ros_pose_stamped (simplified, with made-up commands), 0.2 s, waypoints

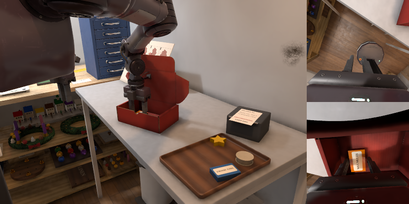R 509 42 28, 0 0 -100, -1 -100 0, 57. L 325 268 120, 0 0 -100, 0 -100 0, 25. Base. Camera -201 -569 441, 75 56 -36, 58 -81 -5
right_pose: {position: {x: 0.5095, y: 0.0419, z: 0.0277}, orientation: {x: -1.000, y: 0.003, z: -0.001, w: 0.000}}
right_gripper: {position: 0.0565}
left_pose: {position: {x: 0.3254, y: 0.2679, z: 0.1196}, orientation: {x: -1.000, y: 0.001, z: -0.002, w: 0.000}}
left_gripper: {position: 0.0253}
base: {forward: 0.0000, left: 0.0000, turn_left: 0.000}

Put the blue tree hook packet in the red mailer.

right_pose: {position: {x: 0.5096, y: 0.0413, z: 0.0688}, orientation: {x: -1.000, y: 0.004, z: -0.001, w: 0.001}}
left_pose: {position: {x: 0.3251, y: 0.2681, z: 0.1198}, orientation: {x: -1.000, y: 0.001, z: -0.002, w: 0.001}}
base: {forward: 0.0001, left: -0.0001, turn_left: 0.000}
